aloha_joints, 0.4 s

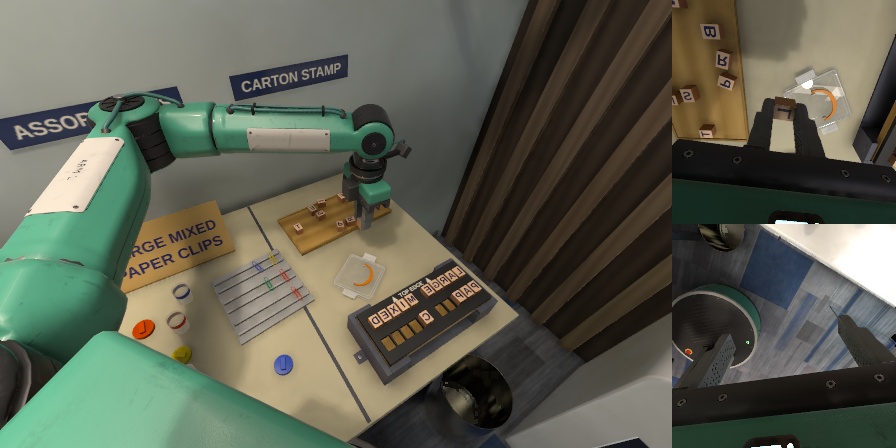R joints 30 123 -23 118 121 -87 12, 346 -531 307, 0 0 -100, 0 -100 0, 110. L joints 91 37 -93 102 90 -88 22, 577 144 113, 0 0 -100, -69 -72 0, 21. Torso joints 472. Base. Head 22 45. Camera 129 29 565, 65 26 -71, 37 -93 0
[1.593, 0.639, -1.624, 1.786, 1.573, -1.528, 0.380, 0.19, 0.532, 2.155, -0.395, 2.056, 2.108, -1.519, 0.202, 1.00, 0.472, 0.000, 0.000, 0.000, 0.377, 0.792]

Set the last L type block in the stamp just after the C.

[1.607, 0.511, -1.622, 1.976, 1.586, -1.528, 0.753, 0.00, 0.533, 2.154, -0.393, 2.055, 2.108, -1.521, 0.203, 1.00, 0.471, 0.000, 0.000, 0.000, 0.374, 0.792]
